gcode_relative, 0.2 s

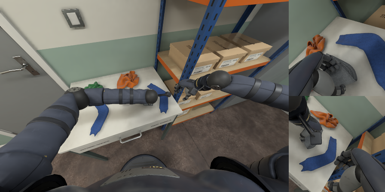R 459 -250 963, 0 0 -100, 91 42 0, 44, tips 15 17 124, 21 76 125, 4 76 125, -13 77 122, -27 79 109. L 517 -68 848, 3 0 -100, -100 -7 -3, 42, tips 15 -18 124, 21 -76 125, 4 -75 125, -13 -76 122, -28 -78 109. Base. Head -5 52. Camera 125 -7 1407, 61 -5 -79, -9 -100 0

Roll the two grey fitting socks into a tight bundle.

T1 G91 G1 X0.0 Y0.0 Z0.0 A0.0 B0.0 C0.0 S44.1
T2 G91 G1 X-1.6 Y-0.8 Z-18.5 A0.2 B-3.1 C-0.4 S42.8
